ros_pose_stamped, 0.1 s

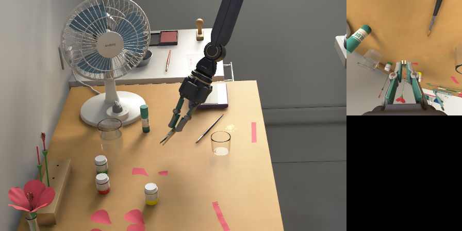R 646 120 80, 50 34 -80, -82 48 -30, 10. Camera 555 1473 948, 6 -85 -52, -100 -3 -6
pose: {position: {x: 0.6458, y: 0.1199, z: 0.0804}, orientation: {x: -0.508, y: 0.802, z: 0.010, w: 0.315}}
gripper: {position: 0.0104}

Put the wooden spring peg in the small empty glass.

pose: {position: {x: 0.6291, y: 0.1165, z: 0.1164}, orientation: {x: -0.622, y: 0.726, z: -0.072, w: 0.284}}
gripper: {position: 0.0062}
